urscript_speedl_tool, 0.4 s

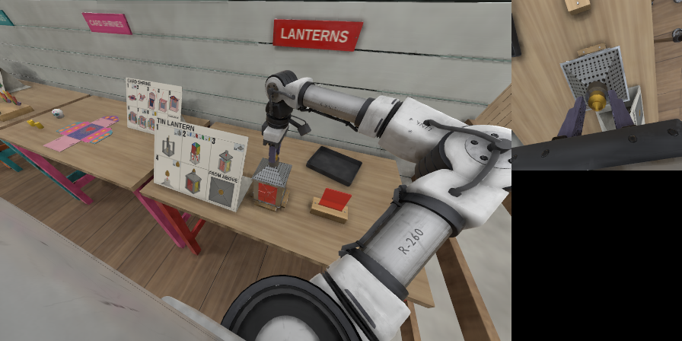R 65 380 451, 0 100 1, -41 1 -91, 37. Base. Camera 1405, 0 71 70, 100 0 0

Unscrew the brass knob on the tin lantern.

speedl(in_tool([0.000, 0.000, 0.000, 0.00, 0.00, 0.11]), a=5)
rq_move(255)
set_base([0.000, 0.000, 0.000])
